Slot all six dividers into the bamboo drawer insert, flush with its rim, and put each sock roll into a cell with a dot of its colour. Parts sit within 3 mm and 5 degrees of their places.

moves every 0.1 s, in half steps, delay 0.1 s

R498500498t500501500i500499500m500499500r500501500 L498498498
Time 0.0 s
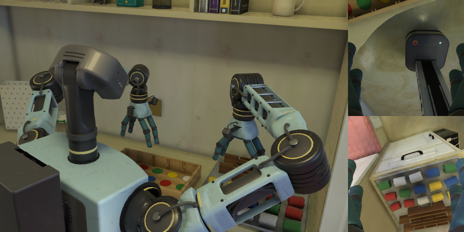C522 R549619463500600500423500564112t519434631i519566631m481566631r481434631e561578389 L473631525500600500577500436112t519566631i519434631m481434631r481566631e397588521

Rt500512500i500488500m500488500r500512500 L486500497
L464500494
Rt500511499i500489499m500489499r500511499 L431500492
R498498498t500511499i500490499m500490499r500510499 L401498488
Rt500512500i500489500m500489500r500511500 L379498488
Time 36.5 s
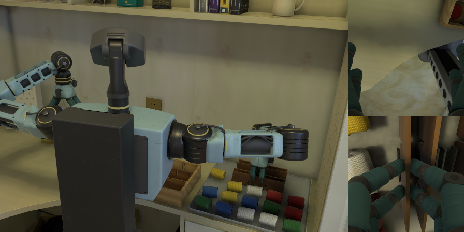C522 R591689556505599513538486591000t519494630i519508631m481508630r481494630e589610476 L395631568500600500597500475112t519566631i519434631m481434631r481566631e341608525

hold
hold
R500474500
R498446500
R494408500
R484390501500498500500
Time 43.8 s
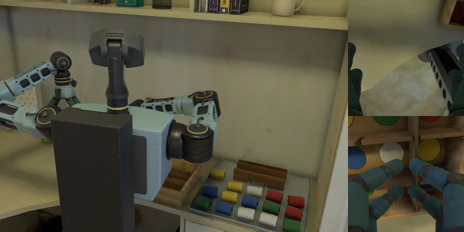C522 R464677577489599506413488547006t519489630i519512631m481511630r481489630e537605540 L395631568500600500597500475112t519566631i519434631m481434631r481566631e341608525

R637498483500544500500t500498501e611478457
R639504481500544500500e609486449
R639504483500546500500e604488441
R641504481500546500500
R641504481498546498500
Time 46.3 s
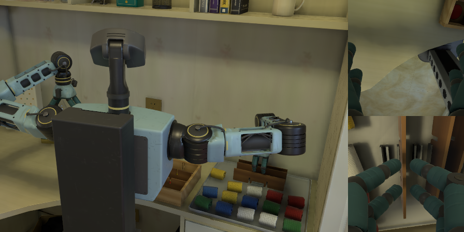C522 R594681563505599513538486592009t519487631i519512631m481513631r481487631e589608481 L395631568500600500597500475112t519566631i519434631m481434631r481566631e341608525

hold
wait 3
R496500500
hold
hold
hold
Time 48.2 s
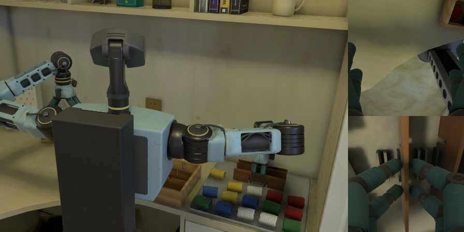C522 R594689563505599513538486591005t519490631i519511631m481510632r481490631e589610483 L395631568500600500597500475112t519566631i519434631m481434631r481566631e341608525

Rt500501500m500499500r500501500
Rt500510495i500484492m500483491r500516492
Rt500520488i500471481m500469480r500530480
Rt500526482i500462470m500461469r500539469
Rt500525484i500463472m500462471r500537471
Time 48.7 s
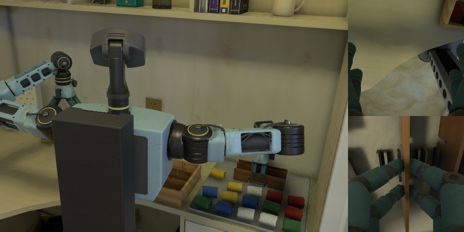C522 R594689563505599513538486591000t519493630i519508631m481508631r481493631e589610483 L395631568500600500597500475112t519566631i519434631m481434631r481566631e341608525

hold
hold
R500474498
R498448498
R496412498
R488392499500498500500
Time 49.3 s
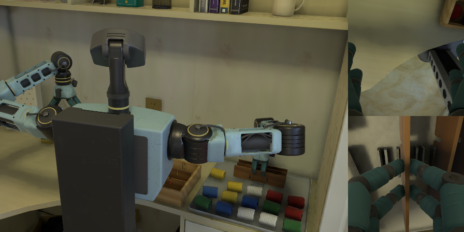C522 R593682563505599513538486591000t519493630i519508631m481507631r481493631e589609481 L395631568500600500597500475112t519566631i519434631m481434631r481566631e341608525

R456408501500486500500e499480492
R420440503498470500500e498480504
R392472505498458500500e497484516
R378488506498454500500e496486526
R370496506498452500500
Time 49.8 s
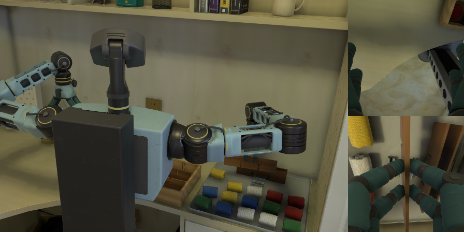C522 R578669564503599514519486597000t519493630i519508631m481507631r481493631e589605481 L395631568500600500597500475112t519566631i519434631m481434631r481566631e341608525

R368498507498452500500
R368500507500452500500
R366498507500450502500
R366498507500450502500
R366498505498450502500e476478570
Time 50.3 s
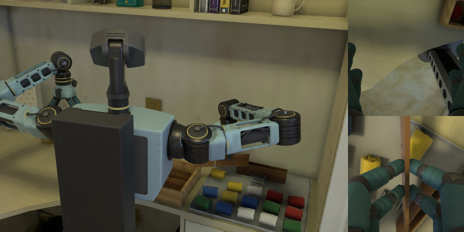C522 R550669566499599513485487598000t519493630i519508631m481507631r481493631e586603492 L395631568500600500597500475112t519566631i519434631m481434631r481566631e341608525

R368500507498452500500e469476578
R368498507498452500500e463480583
R368500507500452502500e457486583
R368498507500452502500e449484583
R368498507500450502500
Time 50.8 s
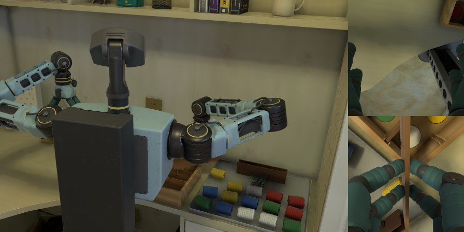C522 R525669568496599511455488588000t519493630i519508631m481507631r481493631e581599505 L395631568500600500597500475112t519566631i519434631m481434631r481566631e341608525

R368498507498450502500t500523486i500463471m500462470
R368498507498450502500
R368498507500452502500
R368498507500452502500e413496576
R368498507500452502500
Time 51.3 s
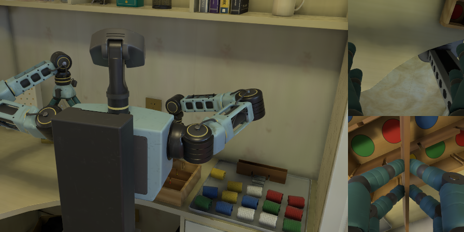C522 R495669570492599507425489565000t519493630i519507631m481507631r481493631e563598526 L395631568500600500597500475112t519566631i519434631m481434631r481566631e341608525

R372498506500452502500
R380500506500456502500
R408504504500466502500
R438510502500476502500
R466516500
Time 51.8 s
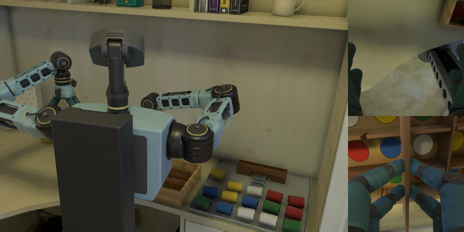C522 R473670571490599504409490541000t519493630i519507631m481507631r481493631e546599537 L395631568500600500597500475112t519566631i519434631m481434631r481566631e341608525

R484518499
R496514498502498500500
R500508498
hold
hold
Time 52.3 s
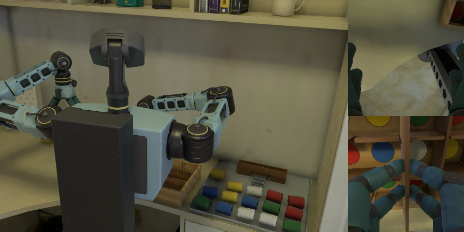C522 R471672571490599504408489538000t519493630i519507631m481507631r481493631e544601538 L395631568500600500597500475112t519566631i519434631m481434631r481566631e341608525

hold
hold
hold
hold
R504498498
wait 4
R500502496
R500508496502500502500
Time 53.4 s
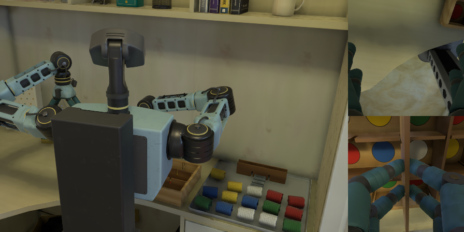C522 R471672571490599504408489539000t519493630i519507631m481507631r481493631e545601538 L395631568500600500597500475112t519566631i519434631m481434631r481566631e341608525

R502516496
R502522496
R502532498e492510505
R502540498
R502548498
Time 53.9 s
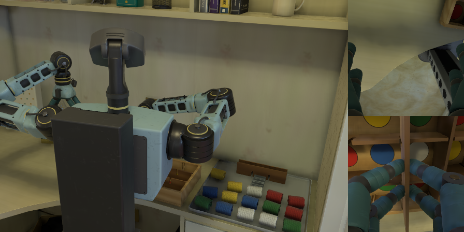C522 R471677571489599505408488538000t519493630i519507631m481507631r481493631e544603538 L395631568500600500597500475112t519566631i519434631m481434631r481566631e341608525

R502552498
R502550498
R502546496
R502532496
hold
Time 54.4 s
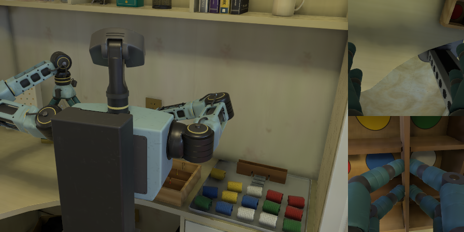C522 R471687571489599505408488538000t519493630i519507631m481507631r481493631e543608539 L395631568500600500597500475112t519566631i519434631m481434631r481566631e341608525

R502504498
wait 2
Rt500512494i500479488m500478487r500521488
Rt500501500i500501500m500501500r500501500
Rt500498500i500502500m500502500r500498500
Rt500497500i500503500m500503500r500497500
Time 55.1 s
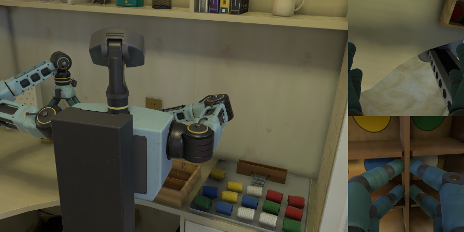C522 R471688571489599505408488538001t519492630i519509631m481509631r481492631e543608539 L395631568500600500597500475112t519566631i519434631m481434631r481566631e341608525

hold
hold
Ri500501500m500502500r500498500
Rt500499501i500501500r500498500
R500486498t500498501i500501500r500498500
R500462498i500501500
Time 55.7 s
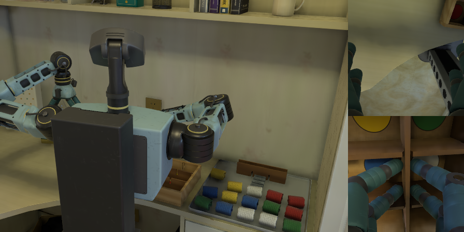C522 R471688571489599505408488538007t519489631i519512631m481513631r481488631e543608539 L395631568500600500597500475112t519566631i519434631m481434631r481566631e341608525

R514442499500504500500
R540432499500512500500t500499500e537460482
R574442499500524500500e558464470
R604464501500536500500e579474457
R624486502500544500500e591488446
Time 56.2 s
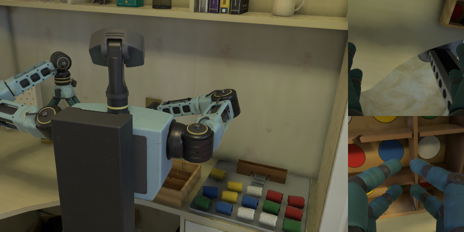C522 R481677571490599507413488549009t519487631i519513631m481513631r481487631e552602534 L395631568500600500597500475112t519566631i519434631m481434631r481566631e341608525

R634500503500548500500e588492440
R638504503500548500500e582496437
R638506503500548500500e580500431
R640506503500550500500e572502429
R640506501500550500500
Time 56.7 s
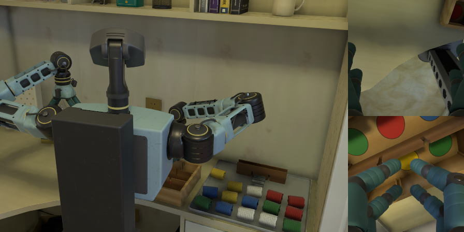C522 R509677573492599510435487575009t519487631i519513631m481513631r481487631e570601520 L395631568500600500597500475112t519566631i519434631m481434631r481566631e341608525

R640504501500550500500
R638504503500548500500
R638504503500548498500
R638504503500548498500e534508440
R638504503500550498500e528506444
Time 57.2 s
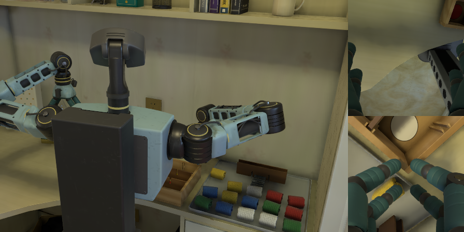C522 R538678574496599512466487593009t519487631i519513631m481513631r481487631e581603505 L395631568500600500597500475112t519566631i519434631m481434631r481566631e341608525

R639504505500550500500e523506450
R639504505502550500500e519506455
R639504505502548500500
R636504503502548498500
R636504503500548498500
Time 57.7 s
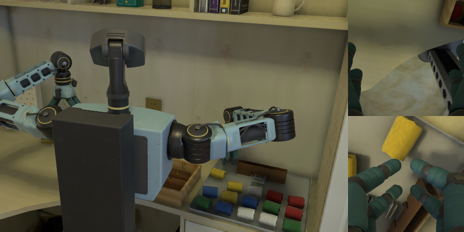C522 R568680575499599514501486599009t519487631i519513631m481513631r481487631e585605495 L395631568500600500597500475112t519566631i519434631m481434631r481566631e341608525

R636504503500548498500
R637504505500548498500
R625504504502544498500
R600504503502538498500
R568502502502526498500e497500510
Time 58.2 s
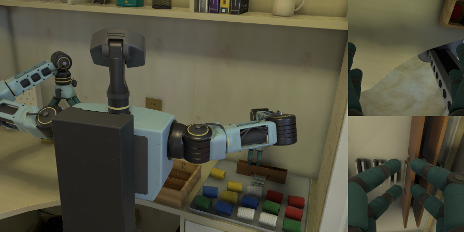C522 R595681576504599513533486594009t519487631i519513631m481513631r481487631e586607494 L395631568500600500597500475112t519566631i519434631m481434631r481566631e341608525

R536500500e497496510
R514498499
hold
hold
R498498500500500500500
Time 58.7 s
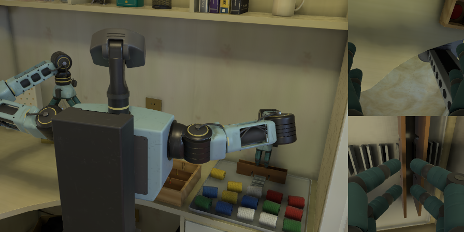C522 R599681576505599513538486591009t519487631i519513631m481513631r481487631e586607495 L395631568500600500597500475112t519566631i519434631m481434631r481566631e341608525

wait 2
R500516498
R498534500
R498544500
R500542498
R500528498
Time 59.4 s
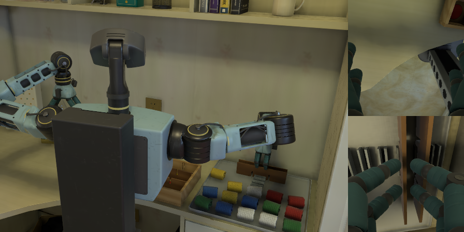C522 R599686576505599513538486591009t519487631i519513631m481513631r481487631e585609497 L395631568500600500597500475112t519566631i519434631m481434631r481566631e341608525

hold
hold
Rt500505500i500495500m500494500r500505500
hold
Rt500505500i500495500m500494500r500505500
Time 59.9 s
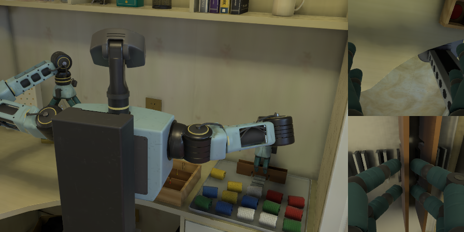C522 R599689576505599513538486591005t519490631i519511631m481511631r481489631e585610497 L395631568500600500597500475112t519566631i519434631m481434631r481566631e341608525

Rt500501500i500499500m500498499r500501500
Rt500510495i500484492m500483491r500516492
Rt500520488i500470481m500470480r500530481
Rt500526483i500463471m500462471r500538471
Ri500464472r500536472
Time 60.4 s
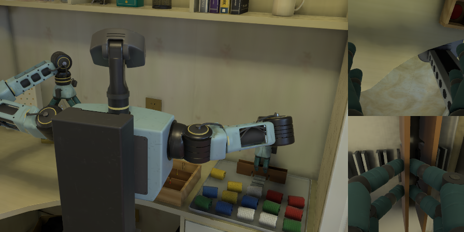C522 R599689576505599513538486591000t519493630i519508631m481507631r481492630e585610497 L395631568500600500597500475112t519566631i519434631m481434631r481566631e341608525

Rt500524485
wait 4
R498498500
hold
hold
R498498498
hold
hold
hold
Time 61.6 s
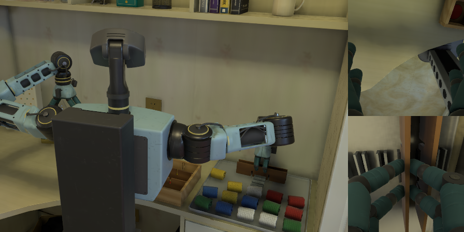C522 R599689576505599513538486591000t519493630i519508630m481507631r481493630e585610497 L395631568500600500597500475112t519566631i519434631m481434631r481566631e341608525

R500474498
R498448498
R496412498
R488392497500498500500e503466484
R460408495500486500500e503468482
R427440491498470500500
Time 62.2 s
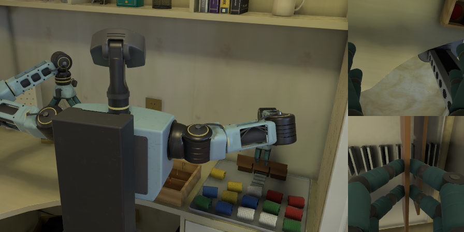C522 R598675576505599513537486592000t519493630i519508630m481507631r481493630e586605494 L395631568500600500597500475112t519566631i519434631m481434631r481566631e341608525

R401472486498458500500
R389488485498454500500
R383496484498452500500
R381498484498452500500
R379500484498450500500e495492514
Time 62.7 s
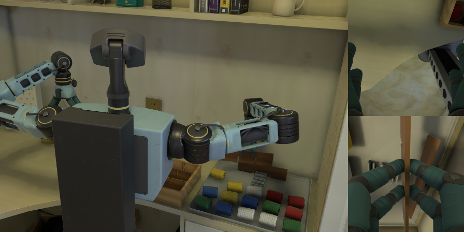C522 R577669574502599514509486599000t519493630i519508630m481507631r481493630e586603491 L395631568500600500597500475112t519566631i519434631m481434631r481566631e341608525

R379500484498450502500e493488518
R379500484498450502500
R379500484498450502500
R381500484498452500500
R381500484500452500500t500523486i500464471
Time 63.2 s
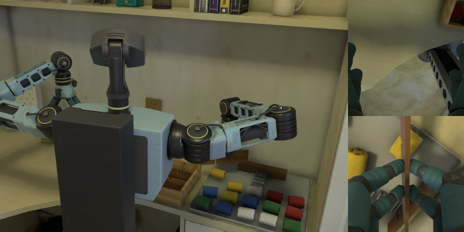C522 R552669571498599512474487596000t519493630i519508630m481507631r481493630e585601497 L395631568500600500597500475112t519566631i519434631m481434631r481566631e341608525

R381498484500452502500e479484545
R381498484498450502500e473486554
R381498484498450502500e468484558
R381498484498452500500
R381500484500452500500
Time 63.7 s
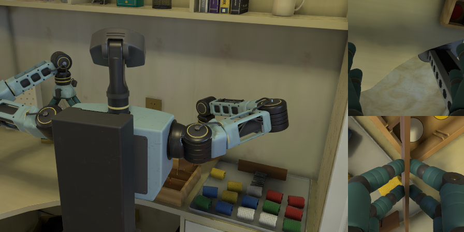C522 R527669569494599510442488581000t519493630i519507630m481507631r481493630e579598508 L395631568500600500597500475112t519566631i519434631m481434631r481566631e341608525

R381498484500452502500
R381498484498452502500
R383498484498452502500e440494568
R387498485500452500500e434494566
R393500487500456502500e438498558
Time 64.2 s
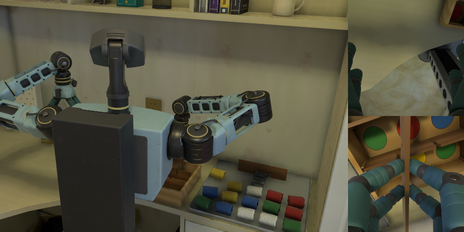C522 R502669566491599506418489556000t519493630i519507630m481507631r481493630e567597522 L395631568500600500597500475112t519566631i519434631m481434631r481566631e341608525

R417504489500466502500e447502546
R445510492500476502500
R472516494
R488518495
R496514496
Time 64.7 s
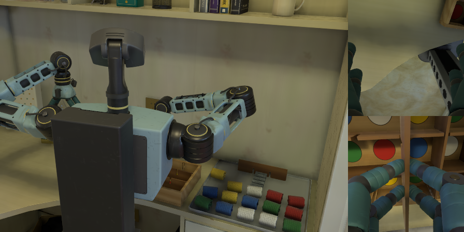C522 R488671564490599504408489539000t519493630i519507630m481507631r481493630e560598529 L395631568500600500597500475112t519566631i519434631m481434631r481566631e341608525

hold
hold
R502500498
hold
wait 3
R504500498
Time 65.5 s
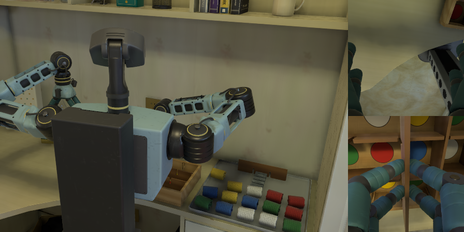C522 R487672564490599505408489539000t519493630i519507630m481507631r481493630e560598529 L395631568500600500597500475112t519566631i519434631m481434631r481566631e341608525

hold
hold
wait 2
R502502496500498500500
R502506496
R502514496
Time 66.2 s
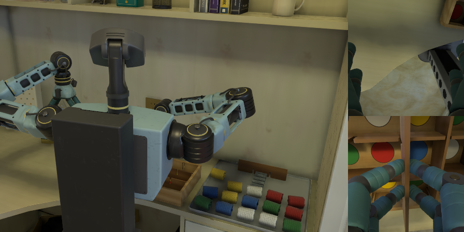C522 R488673564490599504408489538000t519493630i519507630m481507631r481493630e560599529 L395631568500600500597500475112t519566631i519434631m481434631r481566631e341608525

R502522496
R502532496
R502540496
R502548496
R500556496
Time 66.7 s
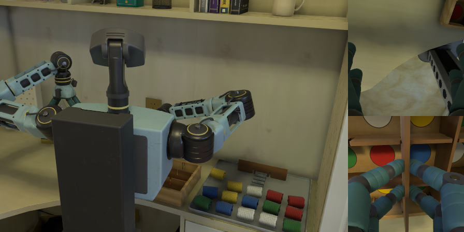C522 R488680564490599504408489538000t519493630i519507630m481507631r481493630e559602530 L395631568500600500597500475112t519566631i519434631m481434631r481566631e341608525

R502552496t500522487m500463471
R502546498e494518506
R502532498e496512504
Re498504502
hold
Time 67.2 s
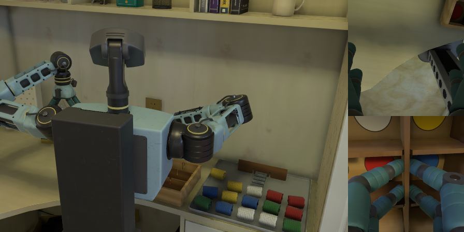C522 R488688564490599504408489538000t519493630i519507630m481507631r481493630e558606531 L395631568500600500597500475112t519566631i519434631m481434631r481566631e341608525

hold
hold
Rt500517491i500471481m500470480r500529481
Rt500506497i500489495m500489495r500511495
Rt500499500i500501500m500501500r500499500
Rt500497500i500503500m500503500r500497500
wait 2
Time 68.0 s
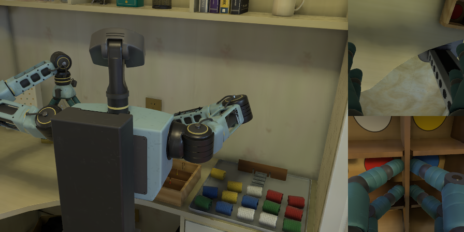C522 R488689564490599505408489538005t519490630i519511631m481510631r481490631e558606531 L395631568500600500597500475112t519566631i519434631m481434631r481566631e341608525

R502496498
R500474496
R504450498
R522434501500508500500
R546432505500518500500m500501500
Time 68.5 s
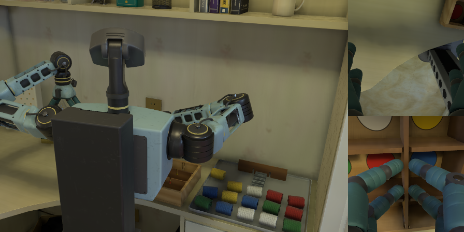C522 R489682564490599505408489539005t519490630i519511630m481511631r481489630e560603530 L395631568500600500597500475112t519566631i519434631m481434631r481566631e341608525

R579452511500530500500t500499500i500501500m500502500r500498500e555478452
R603476513500540502500t500498501e562486442
R619494516502546500500i500502501
R623502518502550500500m500501500
R623504518500550500500
